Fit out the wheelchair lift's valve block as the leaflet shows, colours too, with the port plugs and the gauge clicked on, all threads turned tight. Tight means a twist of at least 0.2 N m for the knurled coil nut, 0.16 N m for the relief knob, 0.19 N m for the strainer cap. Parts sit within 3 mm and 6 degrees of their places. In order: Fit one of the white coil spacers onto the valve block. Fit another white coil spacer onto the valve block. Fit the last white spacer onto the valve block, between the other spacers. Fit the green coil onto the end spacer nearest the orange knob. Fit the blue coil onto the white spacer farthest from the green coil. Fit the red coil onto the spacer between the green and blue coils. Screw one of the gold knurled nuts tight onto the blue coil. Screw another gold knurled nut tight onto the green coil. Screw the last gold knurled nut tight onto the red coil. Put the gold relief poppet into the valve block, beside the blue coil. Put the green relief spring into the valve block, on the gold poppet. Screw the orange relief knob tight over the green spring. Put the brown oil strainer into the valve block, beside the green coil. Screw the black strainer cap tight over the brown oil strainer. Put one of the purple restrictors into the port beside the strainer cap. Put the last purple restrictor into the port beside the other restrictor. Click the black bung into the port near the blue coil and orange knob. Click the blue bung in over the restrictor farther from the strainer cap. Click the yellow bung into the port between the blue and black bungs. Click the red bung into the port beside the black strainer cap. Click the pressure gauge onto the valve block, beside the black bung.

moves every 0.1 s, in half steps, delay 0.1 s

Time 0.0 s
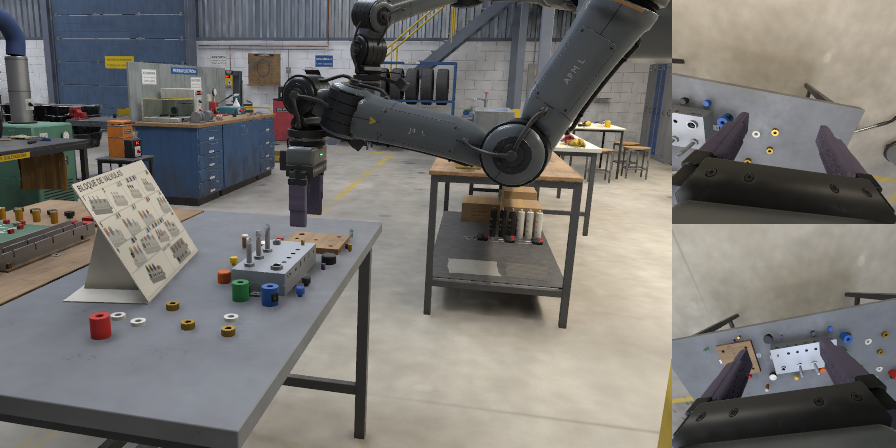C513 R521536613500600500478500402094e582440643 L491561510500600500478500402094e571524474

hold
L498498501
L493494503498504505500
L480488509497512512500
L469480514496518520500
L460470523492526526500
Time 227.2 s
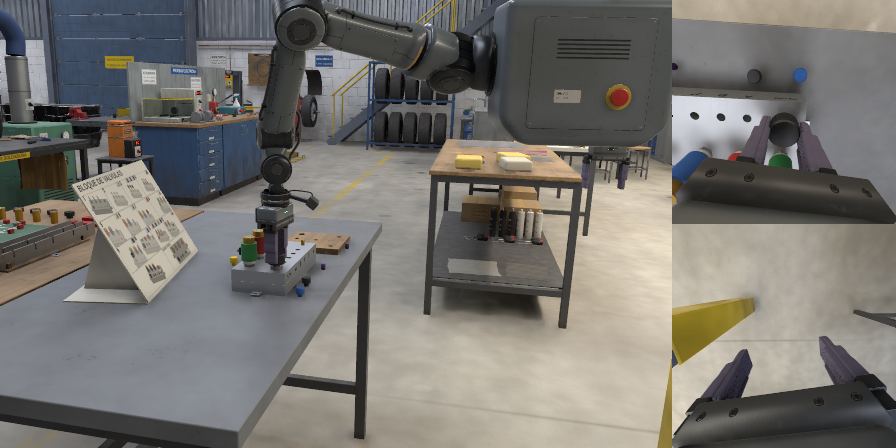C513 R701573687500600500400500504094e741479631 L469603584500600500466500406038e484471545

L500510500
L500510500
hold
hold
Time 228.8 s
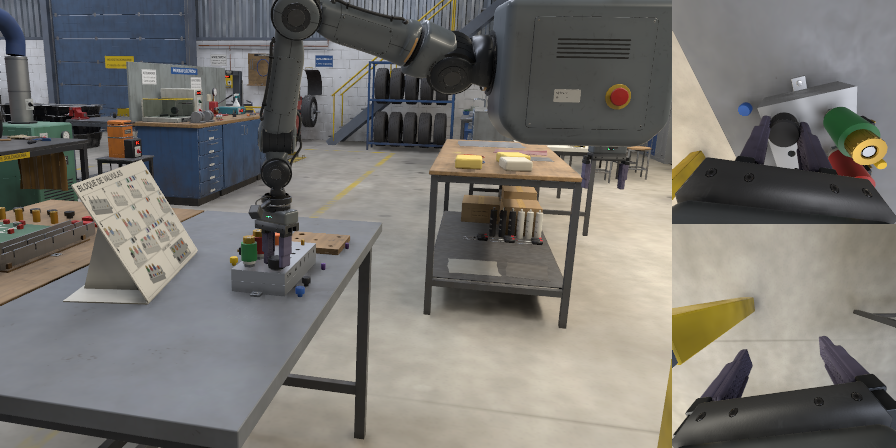C513 R701573687500600500400500504094e741479631 L469605584500600500426500567038e482466557

L503500501500612500500
L502500499500614500500
L502500499500614500500
L502500499500612500500
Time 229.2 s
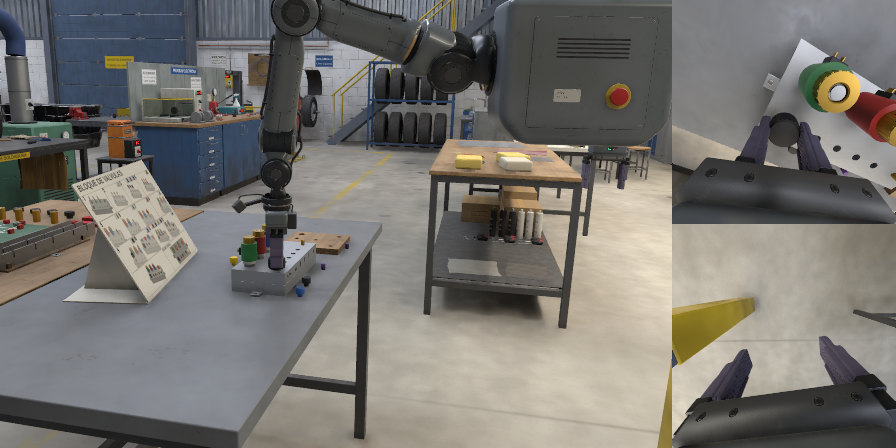C513 R701573687500600500400500504094e741479631 L469605584500600500503500600038e482464562

L502500499500614500500e500494515
L502500499500614500500
L502500499500614500500
L502500499500612500500
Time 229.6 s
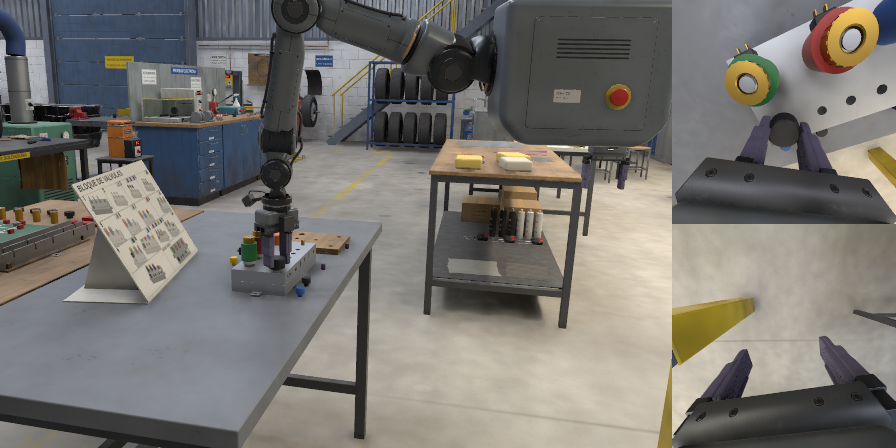C513 R701573687500600500400500504094e741479631 L469605584500600500578500563038e482463566

L502500499500612500500
L502500499500614500500e500498515
L502500499500614500500
L500500500500614500500
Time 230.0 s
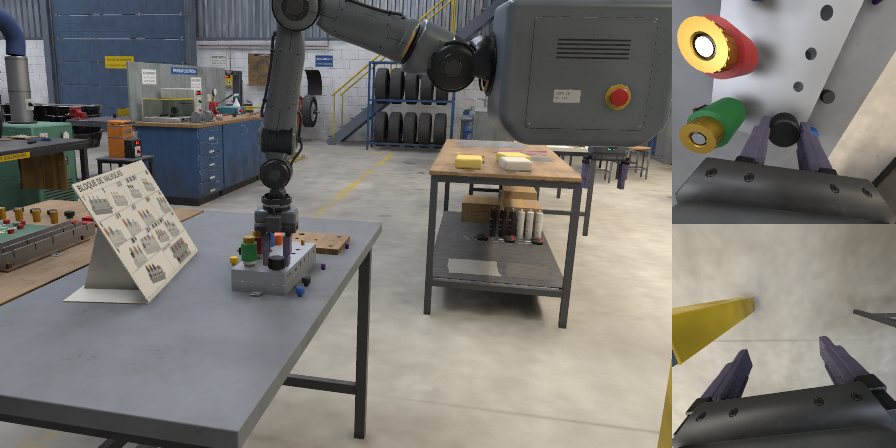C513 R701573687500600500400500504094e741479631 L469605584500600500598500482038e482462570

L500500500500614500500
L500500500500606500500
L500500500500566500500
hold
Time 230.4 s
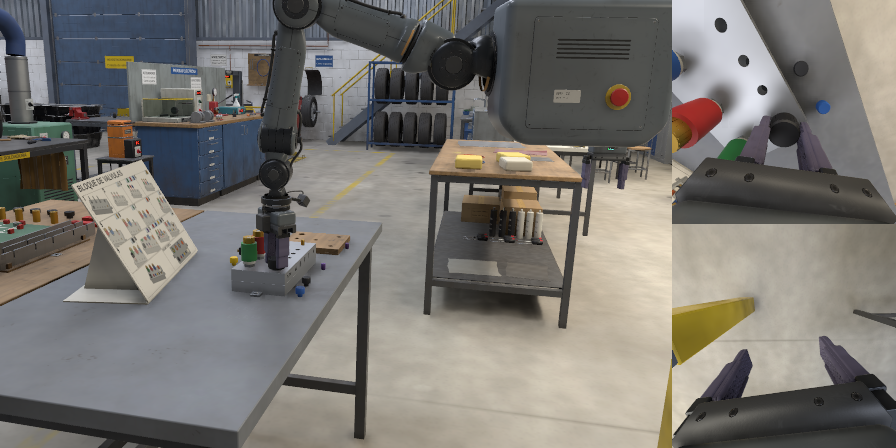C513 R701573687500600500400500504094e741479631 L469605584500600500556500417038e482461575

hold
hold
L500500500500498500510
L502500499500494500500
L502500499500486500500
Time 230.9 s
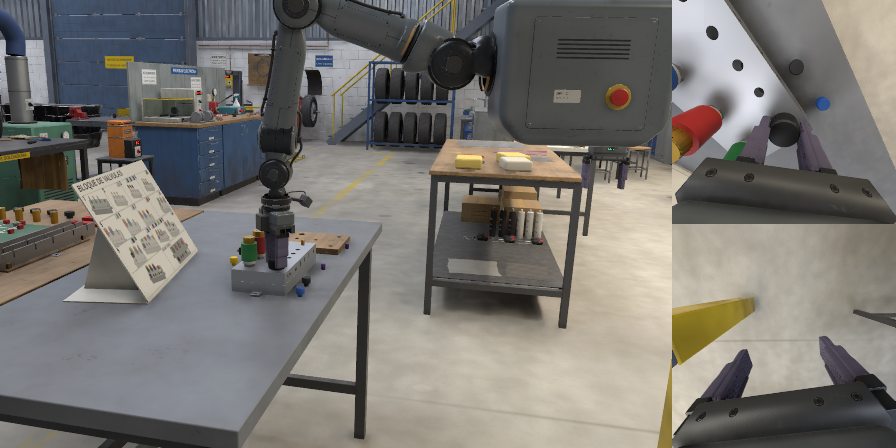C513 R701573687500600500400500504094e741479631 L469605584500600500553500415038e482461576

L502500499500472500500
L502500499500438500500e499502483
L500500500500406500500
L498500501500392500500
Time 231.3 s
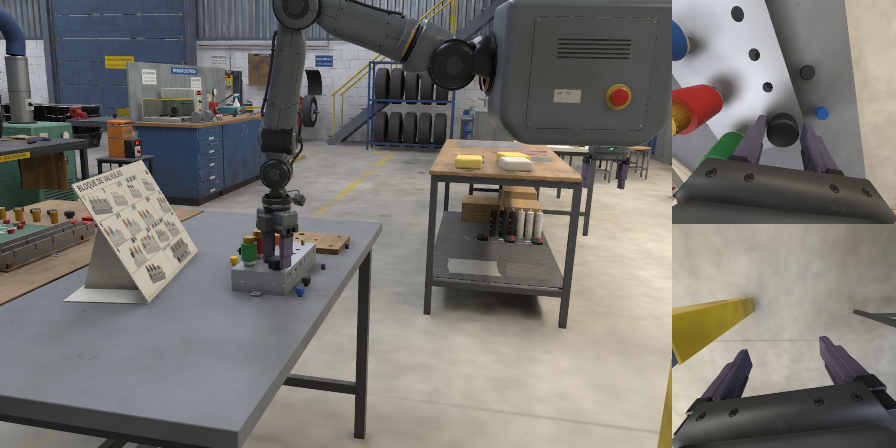C513 R701573687500600500400500504094e741479631 L469605584500600501579500439048e482461574

L500500500500390500500
L501500502500390500500
L500500500500390500500e500506476
L498500501500390500500
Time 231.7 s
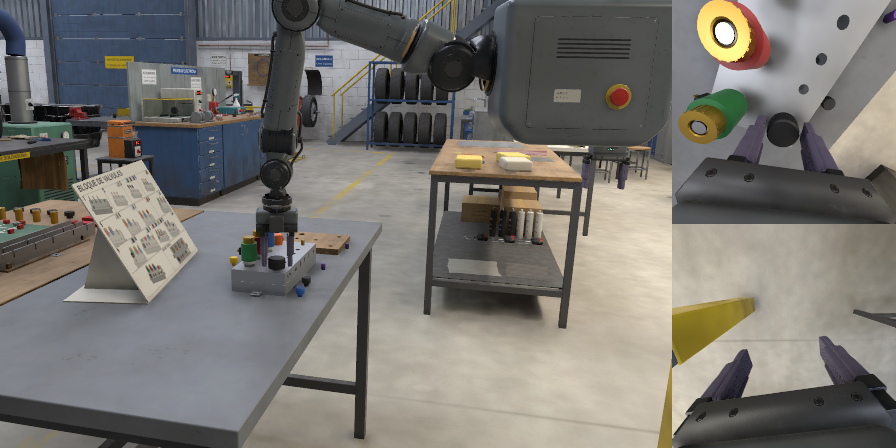C513 R701573687500600500400500504094e741479631 L469605584500600500598500518048e482462570

L500500500500390500500
L499500498500390500500
L500500500500390500500
L500500500499390498500
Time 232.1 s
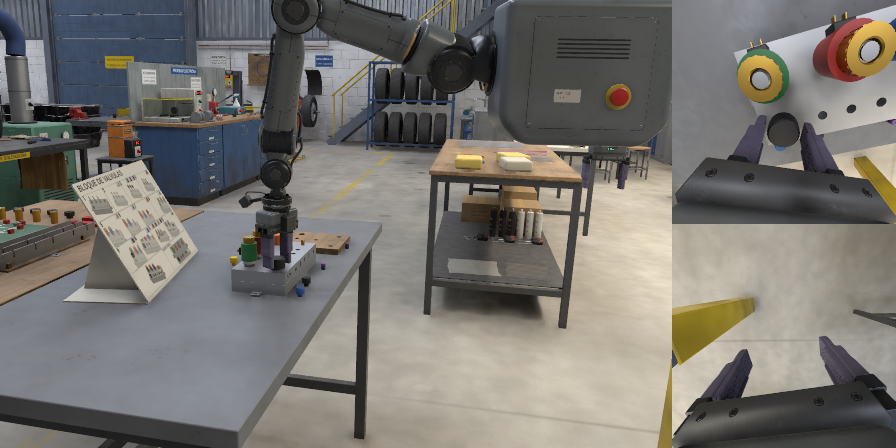C513 R701573687500600500400500504094e741479631 L469605584500600501552500585048e482463565

L501500502500390500500e501508478
L500500500500390500500
L500500500500388500500
L500500500500390500500
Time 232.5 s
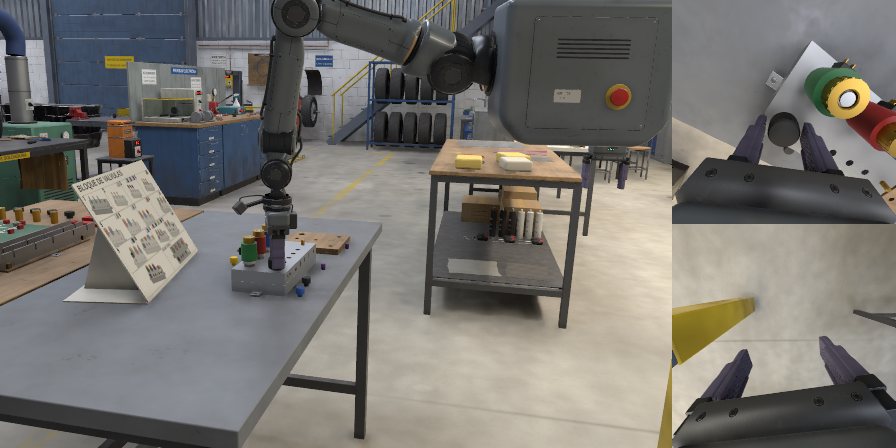C513 R701573687500600500400500504094e741479631 L469605584500600500471500596048e482464561

L500500500500390500500e502512475
L502500499499390498500
L500500500499390498500
L500500500500390500500
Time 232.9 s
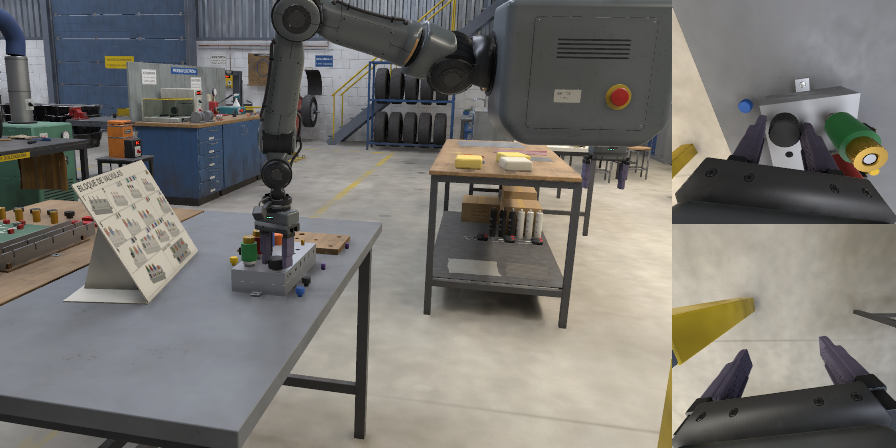C513 R701573687500600500400500504094e741479631 L469605584500600500409500542048e482466556

L500500500500390500500
L500500500500390500500e503514477
L500500500500398500500
L500500500500436500500
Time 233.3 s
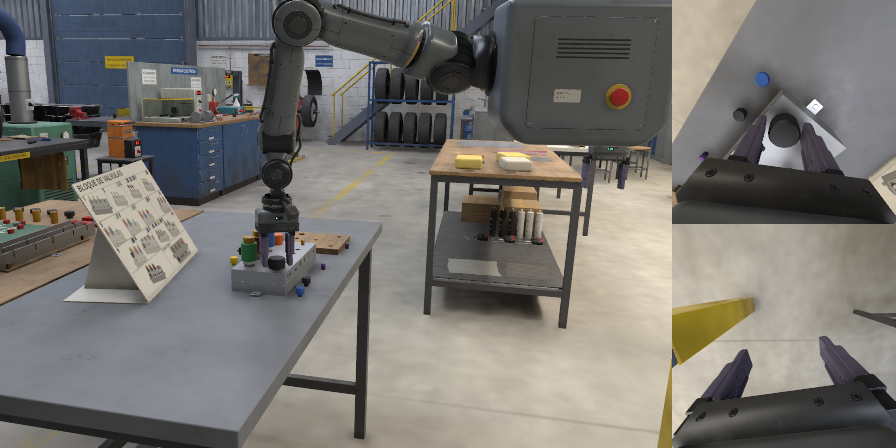C513 R701573687500600500400500504094e741479631 L469605584500600500408500461048e483469552

hold
hold
hold
L500500500500502500480
L500500500500506500500
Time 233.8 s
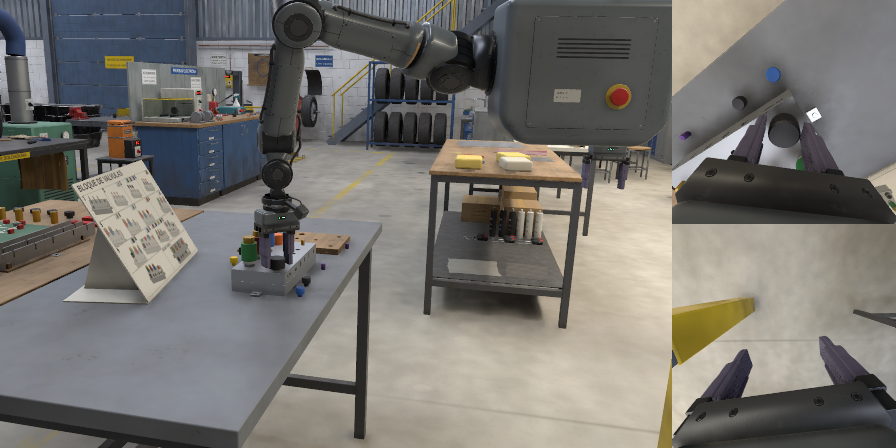C513 R701573687500600500400500504094e741479631 L469605584500600500417500445048e483469550

L500500500500514500500
L500500500500528500500
L501500502500562500500
L501500502500596500500
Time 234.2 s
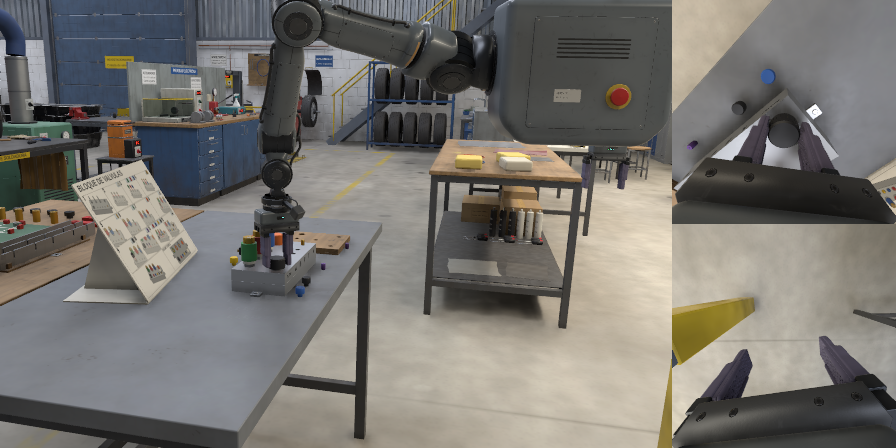C513 R701573687500600500400500504094e741479631 L469605584500600500411500455041e483469551

L501500502500610500500e498492519
L501500502500612500500
L503500501500612500500
L503500501500612500500
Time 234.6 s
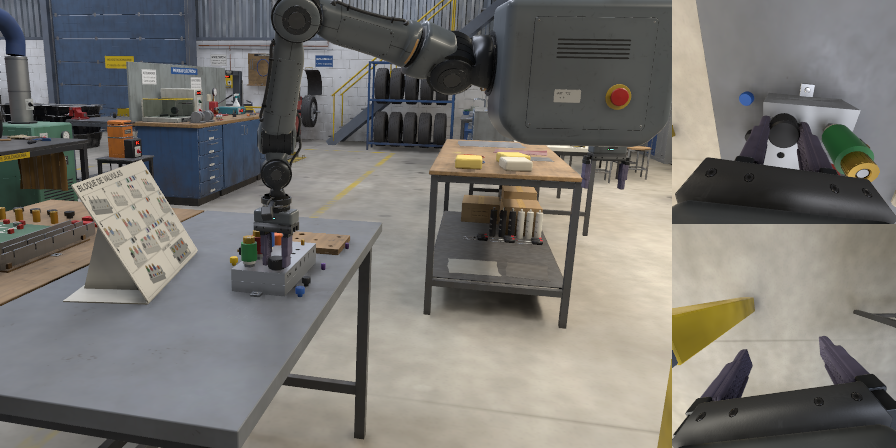C513 R701573687500600500400500504094e741479631 L469605584500600500409500541039e482467555

L503500501500614500500
L503500501500614500500e499494516
L503500501500612500500
L503500501500612500500
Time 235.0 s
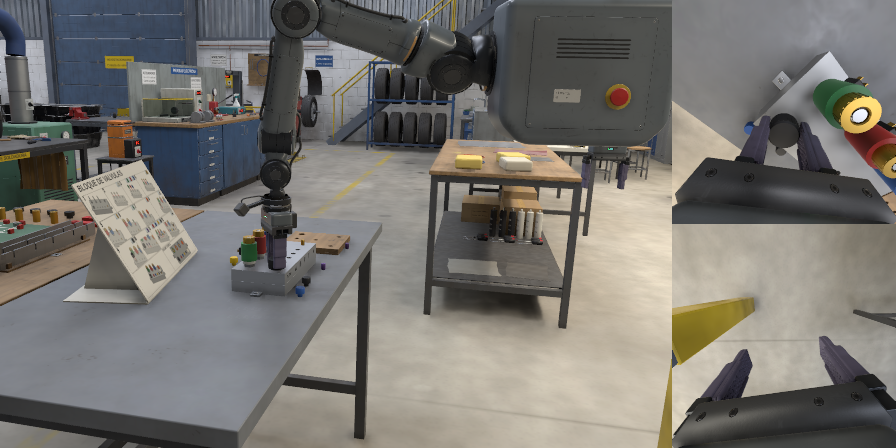C513 R701573687500600500400500504094e741479631 L469605584500600500471500596039e482465560

L503500501500612500500
L503500501500614500500
L503500501500614500500
L502500499500612500500e500496515
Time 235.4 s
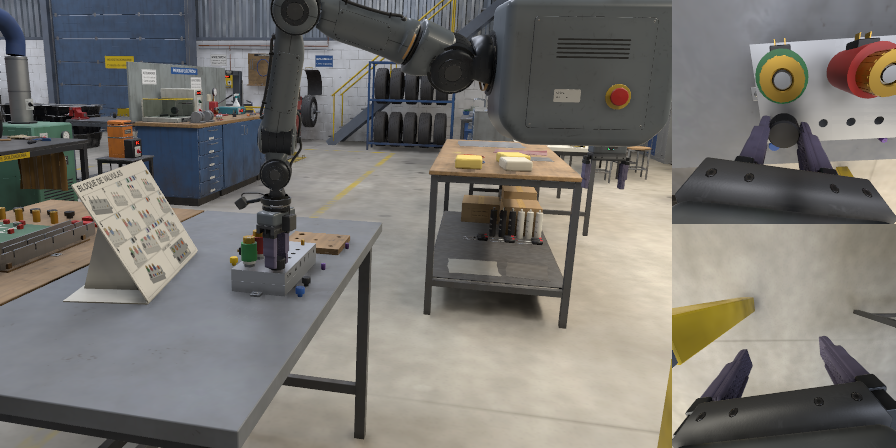C513 R701573687500600500400500504094e741479631 L469605584500600500554500584039e482463565

L502500499500612500500
L502500499500612500500
L502500499500612500500
L502500499500614500500
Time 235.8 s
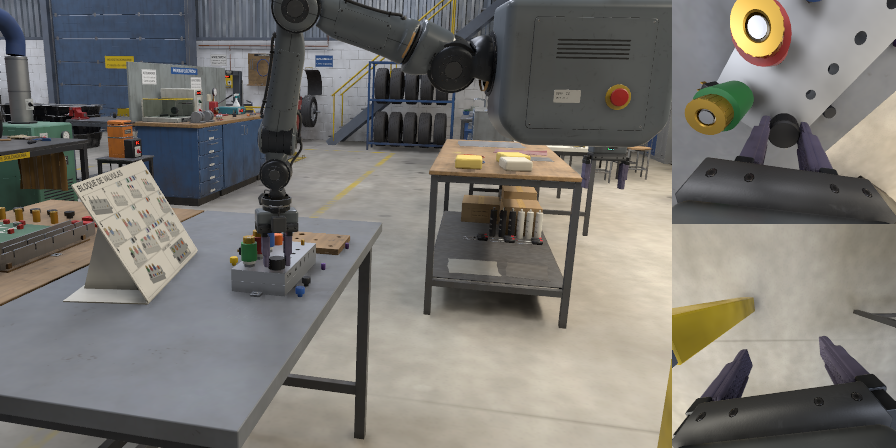C513 R701573687500600500400500504094e741479631 L469606584500600500599500515039e482462569

L502500499500614500500e500498513
L502500499500612500500
L502500499500612500500
L502500499500604500500
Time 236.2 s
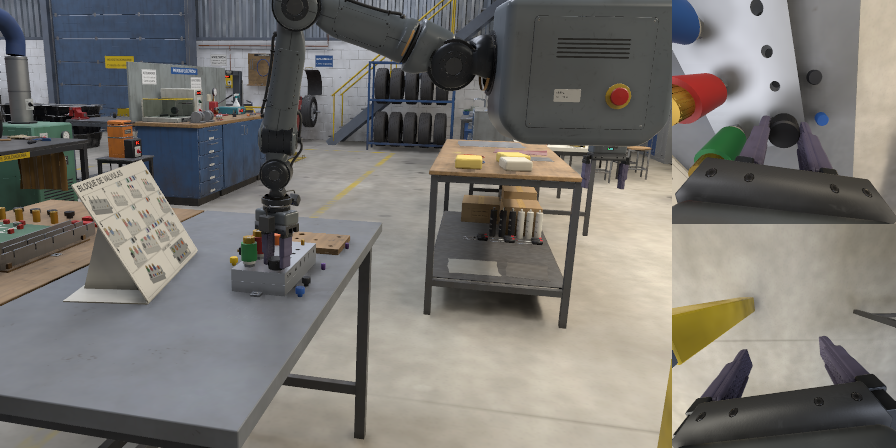C513 R701573687500600500400500504094e741479631 L469606584500600500576500435039e482462573

L500500500500564500500
L500500500500524500500
hold
hold
